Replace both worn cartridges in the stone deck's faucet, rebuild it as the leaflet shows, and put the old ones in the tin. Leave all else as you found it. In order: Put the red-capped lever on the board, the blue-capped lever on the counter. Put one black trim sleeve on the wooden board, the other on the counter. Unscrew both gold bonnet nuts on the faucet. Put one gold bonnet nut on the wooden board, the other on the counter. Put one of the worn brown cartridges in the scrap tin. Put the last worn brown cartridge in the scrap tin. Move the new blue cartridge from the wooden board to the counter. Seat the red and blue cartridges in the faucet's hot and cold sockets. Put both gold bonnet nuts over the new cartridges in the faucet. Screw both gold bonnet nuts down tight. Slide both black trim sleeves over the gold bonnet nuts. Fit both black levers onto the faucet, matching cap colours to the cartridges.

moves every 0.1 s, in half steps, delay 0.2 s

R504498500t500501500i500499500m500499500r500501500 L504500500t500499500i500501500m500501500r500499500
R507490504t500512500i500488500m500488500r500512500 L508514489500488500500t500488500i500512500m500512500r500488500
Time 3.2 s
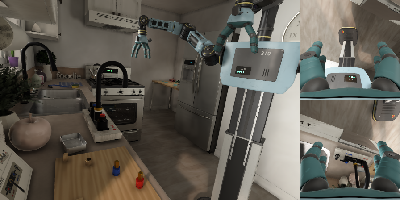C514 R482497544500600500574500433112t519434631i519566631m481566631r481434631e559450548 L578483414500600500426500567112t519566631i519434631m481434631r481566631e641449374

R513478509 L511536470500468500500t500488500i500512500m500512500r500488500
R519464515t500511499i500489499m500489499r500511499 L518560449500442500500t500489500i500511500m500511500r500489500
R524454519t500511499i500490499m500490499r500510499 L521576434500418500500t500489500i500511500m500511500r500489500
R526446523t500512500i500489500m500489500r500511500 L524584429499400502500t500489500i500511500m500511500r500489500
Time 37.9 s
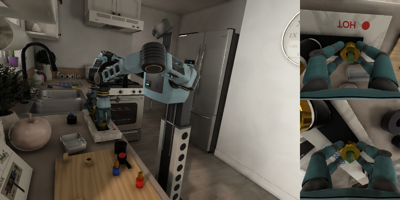C514 R422584491500600500403500523029t520478631i519524631m481523631r481478631e419506564 L445584449500600500546500411025t519521630i519479631m481477630r481524631e502500409

R502498501500624500500t499496500i500502500r500497500 L503500499500624500500t499506500m500499500r500501500
R503498499500632500500t499500500i500499500e501490494 L504500500500630500500t500502500
R503498499500632500500t500501500 L503498499500632500500t500500501m500501501
R503498499500632500500t500501500 L504500500500632500500
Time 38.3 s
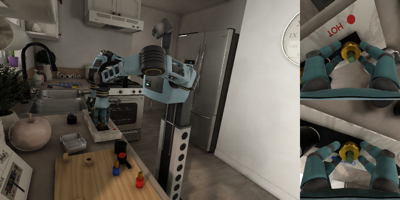C514 R421584491500600500441500580040t518472631i519528631m481527631r481473631e419505563 L444584449500600500478500402038t519528630i519473631m481473630r481527631e503503407

R503498499500632500500 L502500501502630501500
R502500501500634500500e502490492 L502500501500630500500t500499500
R504500502500634500500 L502498501500630500500
R504498502500632500500 L503498499499632502500
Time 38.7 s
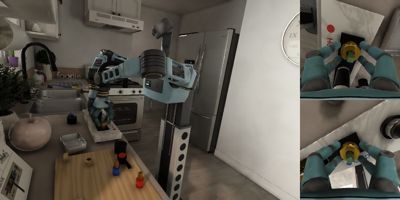C514 R421584491500600500518500598038t518473631i519527631m481527631r481473631e419503563 L444584449500600500415500448038t519527631i519473631m481473631r481527631e503506406

R504498500500632500500 L504498500500632500500e502508496
R503498499502632501500 L504498500502632501500
R503500499502632501500e503484490 L503500499500630500500
R502498501500632500500 L503500499500630500500
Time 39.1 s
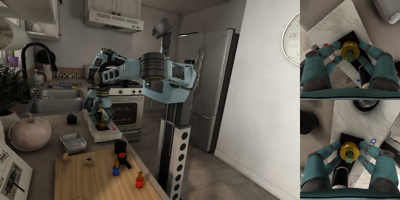C514 R422584491500600500578500563038t518473631i519527631m481527631r481473631e420502563 L445584449500600500401500516037t519527631i519473631m481473631r481527631e503507405

R503498499500632500500 L503500499500630500500
R503498499500634500500 L504498502502630501500
R503498499500634500500 L502498501502632501500
R502500501500632500500e505486491 L502500501500632500500e499506497
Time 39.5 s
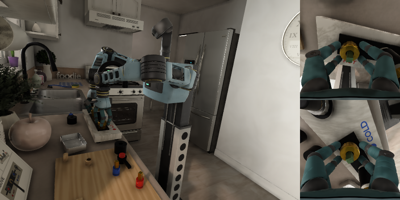C514 R422584491500600500597500477038t518473631i519527631m481527631r481473631e420499561 L445584449501600500451500587037t519527631i519473631m481474631r481527631e503510404

R502500501500632500500 L503500499499632502500
R502498501500626500500 L502500501500624500500
R502498501500588500500 L504498502500586500500
R502498501500544500500
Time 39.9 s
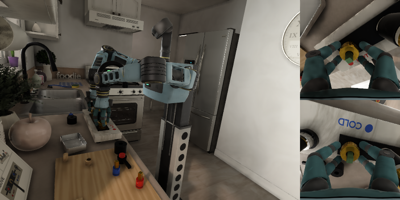C514 R422584491500600500559500419038t518473631i519527631m481527631r481473631e421497560 L445584449500600500519500598037t519527631i519473631m481474631r481527631e503511404

hold
L503500499500502500500
hold
hold
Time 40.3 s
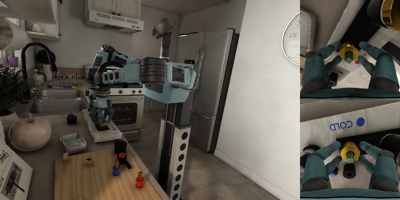C514 R421584491500600500534500406038t518473631i519527631m481527631r481473631e421496560 L445584449501600500546500589037t519527631i519473631m481474631r481527631e504511404

hold
hold
R503498499 L503498499
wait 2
R504498500499498502500t500505500i500495500m500495500r500505500 L503498499502498501500t500495500i500504500m500505500r500496500
R504498500499496502500 L503498499500496500500
R503500499500494500500t500505500i500495500m500495500 L504500500500492500500t500495500i500504500m500505500r500495500
R503500499500490500500t500505500i500495500m500495500r500505500 L504500500500488500500t500495500i500504500m500505500r500496500
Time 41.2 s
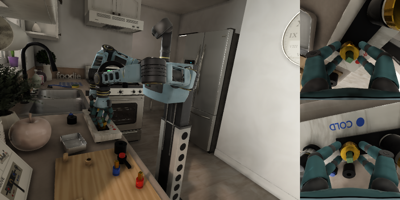C514 R422584490500600500534500406033t518475631i519525631m481525631r481475631e421496560 L445584449500600500545500589033t519524631i519475631m481476631r481525631e504511403

R502500501500478500500t500506500i500495500m500495500r500499500 L502500501500478500500t500495500i500499500m500505500r500496500
R502498501500462500500t500500499i500498500m500500499r500499500 L502498501500462500500t500500499m500501500r500496500
R503498499500434500500t500507498i500490497m500489497r500511497 L503498499500436500500t500501499r500496500
R503498499500408500500t500513495i500481492m500481492r500520493 L503500499499408502500t500492497i500511497m500512496r500491497
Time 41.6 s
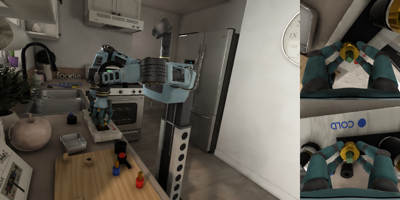C514 R422584490500600500546500411025t519480632i519521631m481521631r481476631e421497560 L445584449501600500533500594028t519520631i519476631m481479632r481520631e504511403

R502498501500386500500t500515494i500479491m500478491r500522492e497508501 L503500499499386502500t500484495i500522493m500523491r500482493e498488504
R502498501500374500500t500516494i500478490m500477490r500523491 L502498501500374500500t500478492i500529488m500530486r500474488
R503498499500366500500t499517493i500475488m500474488r500525489 L503498499500368500500r500475488
R503498499500364500500i500474487m500473487r500526488 L503498499500366500500
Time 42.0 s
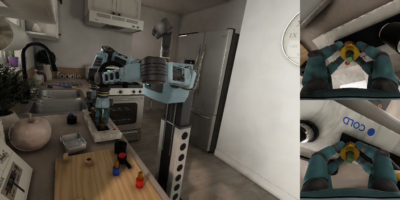C514 R422584490500600500589500455020t519482630i519518630m481519630r481480630e421499561 L445584449500600500471500596024t519519630i519478630m481482631r481517630e504510404

R503498499499364502500 L503498499500366500500t499481492
R503498499501364503500t499517493e497508501 L503498499500366500500e497486505
R503496499501364503500 L503498499500366500500
R503496499502364501500 L504498497500366500500
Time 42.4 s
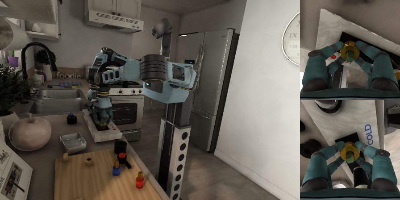C514 R422584491500600500593500536019t519482630i519518630m481518630r481481630e420501562 L445584449500600500410500545024t520519630i519479630m481482631r481517630e504508404

R503496499500364500500 L505498498500366500500
R503498499500364500500e498508504 L505498498500366500500
R504496500500364500500 L505498498500366500500
R504496500499364502500 L507498499500366500500e499484506
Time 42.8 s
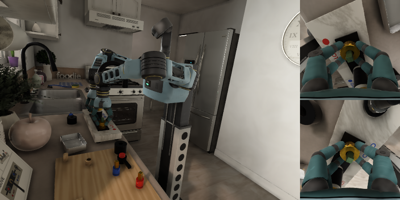C514 R421584491500600500536500593019t519482630i519518630m481518630r481481630e419503563 L444584449500600500406500465024t520519630i519479630m481482631r481517630e503506405

R504496500500364500500 L507498499500366500500
R504496500500364500500 L507498499500366500500
R505496498500364500500e498506499 L507498499500366500500
R504496500499364502500 L509498500500366500500
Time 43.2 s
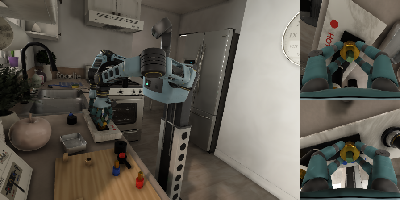C514 R421584491501600500465500594019t519482630i519518630m481518630r481481630e419504563 L444584449499600500452499412023t520519630i519479630m481482631r481517630e503504406

R504496500499364502500 L508498502500366500500e496482512
R504496500499372502500 L508498502502374501500e496482512
R504496500500412500500 L508498502502412501500
R504498500500454500500
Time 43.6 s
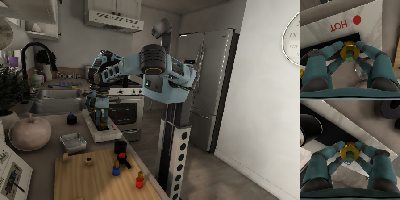C514 R421584490500600500407500538019t519482630i519518630m481518630r481481630e419505563 L444584449500600499532499405023t520519630i519479630m481482631r481517630e503501407

L507498504501486498500
hold
hold
R504496500500504500500t499513495i501480491m501480491r501520492 L507498504500504500500t499486495i501521492m501521491r501481492
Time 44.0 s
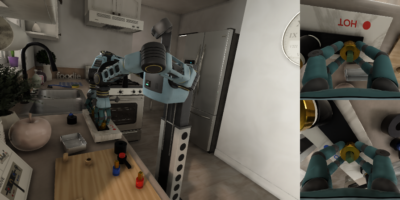C514 R421584490500600500400500509019t519482630i519518630m481518630r481481630e419506564 L444584448500600500558500419023t520518630i519479630m481482631r481517630e503499408

R504496500500510500500t500504499i500493498m500493498r500507498 L507498504500510500500t500495499i500507498m500507498r500493498
R504498500500528500500t500499500i500501500m500501500r500499500 L507498504500528500500t500501500i500499500m500499500r500501500
R504498500499548502500t500497500i500503500m500503500r500497500 L507498504500550500500t500503500i500497500m500497500r500503500
R504498500499580502500t500495500i500504500m500504500r500495500e501492494 L505498503500582500500t500505500i500496500m500495500r500504500
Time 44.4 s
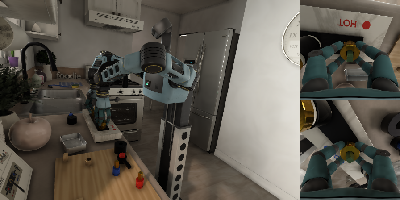C514 R421584490500600500401500515022t520481630i519519631m481520631r481479631e419506564 L444584449500600500554500416026t520520631i519477631m481481631r481518631e503499408

R504498500500608500500t499493500i500506500m500505500r500494500 L505500503500610500500t499507500i500494500m500493500r500507500
R502498501500626500500i500506500m500505500r500494500 L504500502500626500500t499505500i500498500m500493499r500507499
R502498501500632500500i500505500m500503500r500498500 L503500499500632500500m500496499r500506499
R500500500500632500500i500502500e501490494 L501498498500632500500m500499500r500502500
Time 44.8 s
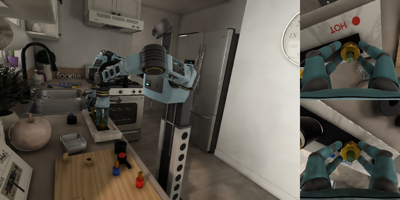C514 R422584490500600500419500559033t519475631i519524631m481525631r481474631e419505563 L445584449500600500508500400036t519525631i519473631m481475631r481525631e503501407

R502500501500632500500 L503500499500630500500
R503498499499632502500i500499500 L502498501500630500500r500499501
R503498499499632502500 L504500500500630500500m500501500
R503498499500632500500e502490492 L502498501500632500500
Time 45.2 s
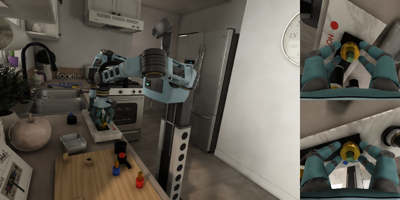C514 R422584490500600500487500599038t519473631i519527631m481527631r481473631e419504563 L445584449500600500434500425037t519527631i519473631m481472631r481528631e503504406

R502500501500634500500 L503500499500632500500r500499500
R502498501500634500500 L503500499500632500500e501506498
R502498501500632500500 L503498499502630501500
R502498501500632500500e503488495 L502498501500630500500
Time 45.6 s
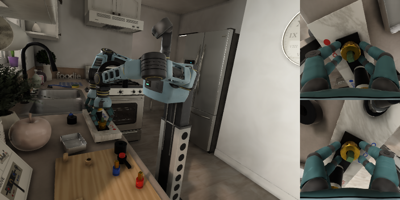C514 R422584490500600500563500577038t519473631i519527631m481527631r481473631e420502562 L445584449500600500400500496037t519527631i519473631m481473631r481527631e504507405

R502500501500632500500 L502498501499630502500
R503500499500632500500 L502500501499632502500
R504500500500632500500 L503500499502632501500
R503498499500632500500e504486488 L503500499500632500500
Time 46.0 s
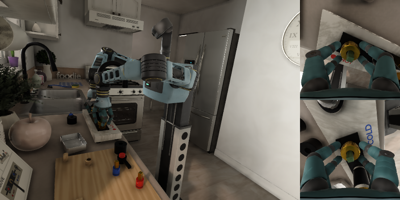C514 R421584490500600500600500497037t519473631i519527631m481527631r481473631e420500561 L445584449500600500435500576037t519527631i519473631m481473631r481527631e504509404

R502498501500634500500 L503500499500630500500
R502498501500634500500 L502498501500630500500
R503498499500626500500 L502498501500624500500
R502498501500586500500 L502498501500586500500
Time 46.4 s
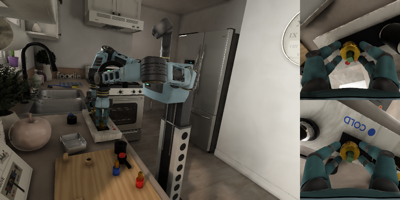C514 R422584490500600500567500425037t519473631i519527631m481527631r481473631e421497560 L445584449500600500509500600037t519527631i519473631m481473631r481527631e504511403

R502500501500544500500 L503500499500544500500
hold
hold
hold
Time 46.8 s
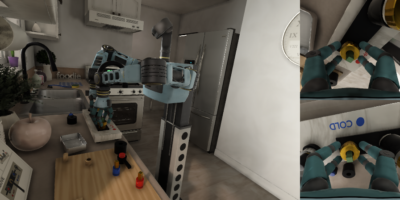C514 R421584490500600500534500406037t519473631i519527631m481527631r481473631e421497560 L445584449500600500546500589037t519527631i519473631m481473631r481527631e504512403

R503498499500498500500t500504500i500496500m500495500r500504500 L502498501500498500500t500496500i500504500m500505500r500495500
R502498501500496500500 L502498501500496500500
R502498501500492500500t500504500i500496500r500504500 L502498501500492500500t500496500i500504500m500505500r500495500
R502498501500488500500t500504500i500496500m500496500r500504500 L502500501500488500500t500496500i500504500m500505500r500495500e499494502
R503498499500476500500i500496500m500496500r500504500 L503500499500476500500t500496500i500504500m500505500r500495500
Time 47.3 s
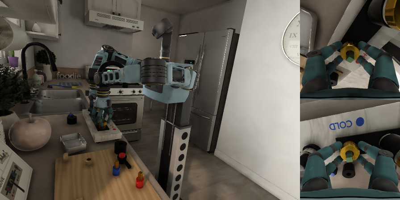C514 R421584490500600500535500406030t519477631i519523631m481523631r481477631e421497560 L445584449501600500544500590030t519523631i519477631m481477631r481523631e504512403

R503500499499462502500t500498500i500496500m500496500r500504500 L503500499500462500500t500501500i500499500m500502500r500500499
R503500499499436502500t500502499i500496499m500496499e500502500 L503500499500436500500t500494498i500510497m500510496r500489496
R502500501500410500500t500510497i500486495m500486495r500514495 L502500501500410500500t500487495i500520492m500521491r500478491
R502498501500386500500t500517494i500477490m500477490r500523490 L502498501499386502500t500481493i500528488m500528487r500471487
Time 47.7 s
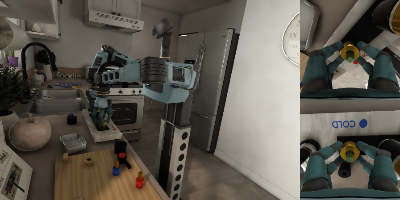C514 R422584490500600500555500416027t519477631i519521631m481520631r481479631e421497560 L445584449501600500523500597027t519522631i519478631m481480631r481521631e504511404

R502498501500372500500t500519493i500473488m500473488r500528487 L502498501499374502500m500526488
R502498501500366500500m500474488r500526488 L502496501499368502500e498488504
R502498501502364501500t499516494 L502496501500366500500r500474488
R503498499502364501500i500474488 L501496498500366500500
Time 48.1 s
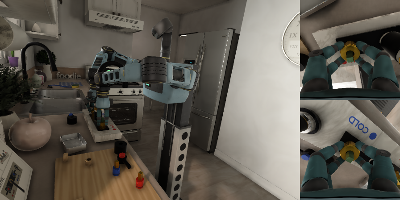C514 R422584490500600500597500475021t520481630i519519630m481518630r481481630e420500561 L445584449500600500453500588023t520519630i519480630m481482630r481518630e504510404

R503498499500364500500e497508501 L501496498500366500500e497486505
R502498501500364500500 L501498498500366500500
R503498499499364502500 L501496498500366500500
R503498499499364502500 L503496499500366500500
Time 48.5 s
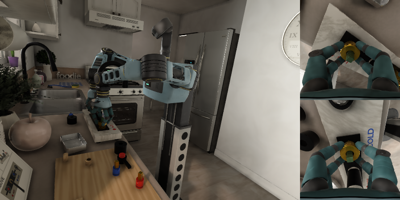C514 R422584490500600500584499555021t519481630i519519630m481518630r481481630e420501562 L445584449500600500403500526023t520519630i519480630m481482630r481518630e504508404

R503498499500364500500e498508499 L503496499500366500500
R503498499500364500500 L504498497500366500500
R503498499500364500500 L504498497500366500500e494482511
R503498499500364500500 L504496497498366499500
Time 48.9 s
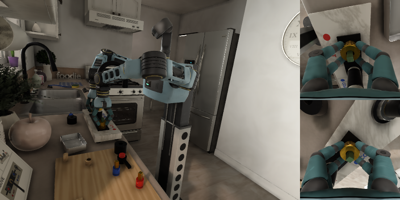C514 R422584490500600500526500596021t519481630i519519630m481518630r481481630e419503562 L445584449500600500410500456023t520519630i519480630m481482630r481518630e504506405

R503498499500366500500 L504496497498366499500
R503498499500366500500e498506504 L504498497500366500500
R503498499499364502500 L505496498500366500500
R503498499500364500500 L505496498500364500500
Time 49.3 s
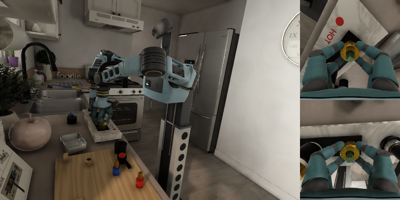C514 R422584491501600500447500585021t519481630i519519630m481518630r481481630e419505563 L444584449500600500471500404023t520519630i519480630m481482630r481518630e503503406

R503498499500372500500 L505498498500372500500
R503498499500410500500 L505498498500412500500
L504498500500456500500
R504498497500486500500
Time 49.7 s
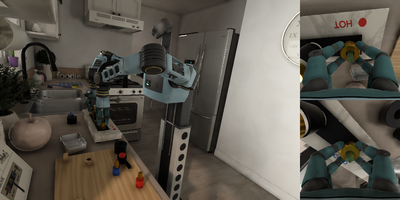C514 R421584491500600500401500516021t519481630i519519630m481518630r481481630e419506564 L444584449500600500553500415023t520519630i519480630m481482630r481518630e503500408

Rt499510497i501482493m501482493r501518493
Ri501481492m501481492r501519492 L504498500500500500500
Rt499513496i501478491m501478491r501522491
Rt499511497i501482493m501482493r501518493 Lt499488496i501521492m501519492r501480492
R503498499500504500500t500504499i500494498m500494498r500506498 L504498500500504500500t500496499i500507498m500507498r500493498
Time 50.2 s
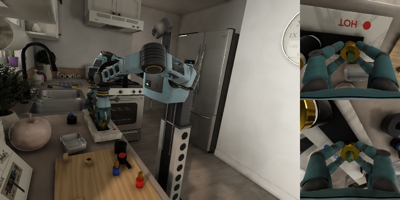C514 R421584491500600500400500509022t519481630i519519630m481518630r481481630e419507564 L444584449500600500558500418023t520519630i519480630m481482630r481518630e503500408

R503498499500508500500t500499500i500501500m500501500r500499500e501494494 L504498500500510500500t500501500i500499500m500499500r500501500
R503498499500526500500t500497500i500503500m500503500r500497500 L504498500500526500500t500503500i500497500m500497500r500503500
R503498499500548500500t500496500i500504500m500504500r500496500 L504498500500548500500t500504500i500496500m500496500r500504500
R503498499500582500500 L504498500500580500500
R503498499500608500500t500499500r500498500 L504500500500608500500t500501500i500499500
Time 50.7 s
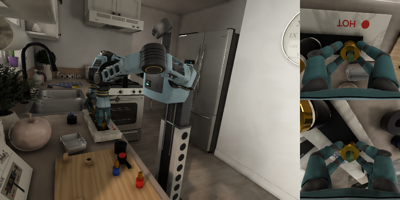C514 R421583490500600500403500523028t519477630i519522630m481522631r481477630e419506563 L444583449500600500546500411030t520523630i519476631m481479631r481522631e503500408

R503500499499626502500e501492494 L504500500500624500500
R504500500499632502500i500501500m500502500 L503498499500630500500
R504500502500632500500i500501500 L503498499500630500500
R504498502500632500500t500499500i500502500r500499500e501490494 L502498501500630500500e499512497
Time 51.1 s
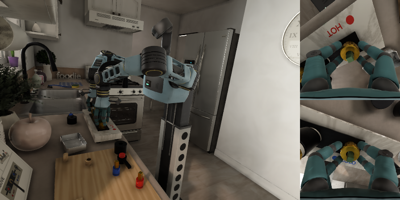C514 R421584490500600500441500581031t519476630i519524630m481524631r481476630e419505563 L445583449500600500478500402033t520524630i519475631m481477631r481523631e503503406

R502498501500632500500t499498500m500501500r500498500 L502500501500630500500
R503498499500632500500m500501500 L502500501500632500500
R503498499500632500500t500498501i500501501e502490492 L503500499500632500500m500499500r500501500
R503498499500634500500r500499501 L503500499500632500500t499501500m500498500r500502500
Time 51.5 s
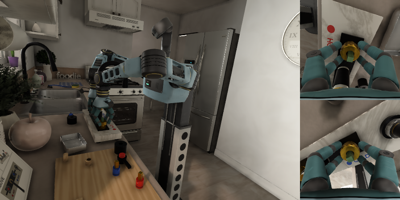C514 R422584490500600500517500598035t519475630i519525630m481526631r481474630e419503563 L445583449500600500415500448033t520524630i519475631m481477631r481524631e503505405

R502498501500634500500m500501500 L503500499500630500500t499502500i500499500m500497500
R502500501500632500500i500501500e502490492 L502498501501630503500r500502500
R502500501500632500500 L502498501500630500500t500502500
R502498501500632500500 L504498502500632500500t500501500
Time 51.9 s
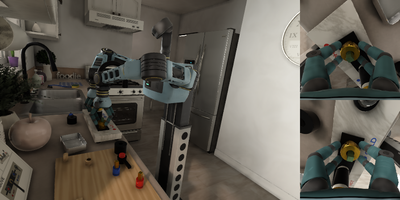C514 R422583490500600500584500555037t519473631i519526631m481526631r481473631e420501562 L445584449500600500403500525035t519525630i519474631m481474631r481525631e504508404

R503498499500634500500 L503498499500632500500t500501501r500501500e501506498
R504498500500632500500e504486493 L503500499502632501500
R503500499500632500500 L503500499500630500500
R502498501500632500500 L502500501500630500500
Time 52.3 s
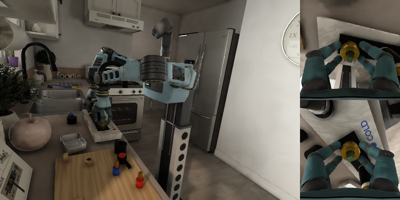C514 R421584490500600500599500487038t519473631i519527631m481527631r481473631e420500562 L445583449500600500443500582036t519527631i519474631m481474631r481526631e504509404

R502500501500634500500e505486491 L502498501500630500500
R502498501500626500500 L502498501502624501500
R503498499500588500500 L504498500502586501500
R502498501500544500500 L504500500500544500500
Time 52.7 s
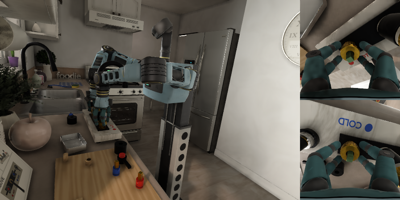C514 R421584490500600500551500414038t519473631i519527631m481527631r481473631e421497560 L444583449501600500528500596036t519527631i519474631m481474631r481527631e504511404

hold
hold
hold
R503500499500498500500t500505500i500495500m500496501r500506500 Lt500495500i500504500m500504500r500496500
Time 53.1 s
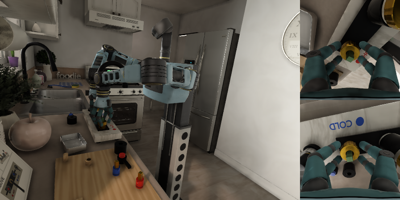C514 R421583490500600500533500406038t519473631i519527631m481527631r481473631e421496560 L445584449501600500546500589036t519527631i519474631m481474631r481527631e504512403

R504498500500496500500 L502498501502496501500
R504498500500492500500t500506500i500495500m500495500r500506500 L502498501502492501500t500495500m500504500r500495500
R502498501500488500500t500506500i500495500m500494500r500506500 L503498499500488500500t500495500i500504500m500504500r500496500
R502500501500478500500t500501500i500495500m500494500r500501500 L503500499500478500500t500495500m500504500r500496500
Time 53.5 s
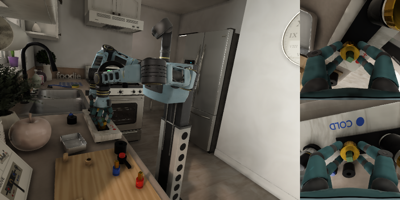C514 R422583490500600500535500406028t519478631i519523631m481523631r481478632e421496560 L445583449500600501544499590029t519522631i519477631m481477631r481523631e504512403

R503500499500462500500t499502499i500499499m500499499r500502499 L503500499499462502500t500499500i500500501m500500501r500499500
R503500499500434500500t499508497i500489496m500488496r500513496 L503500499499434502500t500492497i500511497m500510497r500489497e498488504
R502500501500408500500t500516494i500479491m500479491r500524490 L503500499500408500500t500485494i500522492m500521492r500478492
R502498501500386500500t500519492i500474489m500474488r500528487 L503498499500386500500t500481491i500529487m500528487r500472487
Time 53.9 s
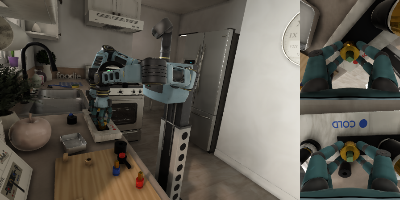C514 R422584490500600500555500416024t519480631i519520631m481521631r481479631e421497560 L445583449500600500523500597026t519520631i519478631m481479631r481521631e504511403

R503498499500374500500t500519492i500472487m500471486r500529486e496510503 L503498499500374500500t499482492
R503496499500368500500 L503498499500368500500m500525488
R503496499499364502500t499517493m500472487 L503496499500366500500t499483493r500475488
R503496499499364502500 L503496499500366500500
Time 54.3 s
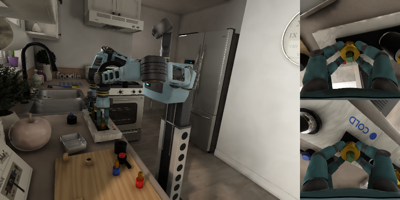C514 R421584490501600500597499474020t520483630i519519630m481519630r481482631e420499561 L445584449500600500452500588021t520518630i519480631m481481630r481518630e504510404

R503496499499364502500e497508501 L503498499500366500500
R503496499502364501500 L503498499500366500500
R503496499502364501500 L503496499500366500500e496484507
R503496499500364500500 L503496499500366500500
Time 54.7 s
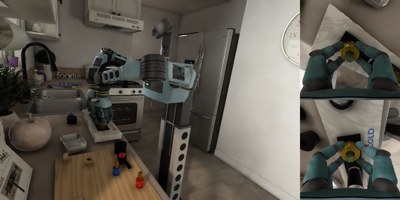C514 R421584490500600500584500554020t520483630i519519630m481519631r481482631e420501562 L445584449500600500403500525021t520518630i519480630m481481630r481518630e504508404

R503496499499364502500 L503498499500366500500
R502496501499364502500e498510504 L503496499500366500500
R502496501499364502500 L503498499500366500500
R502496501500364500500 L503498499498366499500
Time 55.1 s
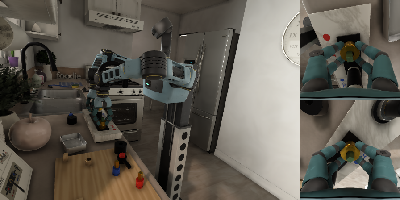C514 R421584490500600500527500596020t520483630i519519630m481519631r481482631e419503562 L445584449500600500410500456021t520518630i519480631m481481630r481518630e504506405

R502496501500364500500e498506499 L504496500498366499500e497482510
R502496501500364500500 L504496500500366500500
R502496501500364500500 L504498500500366500500
R502496501500364500500 L504498500500366500500
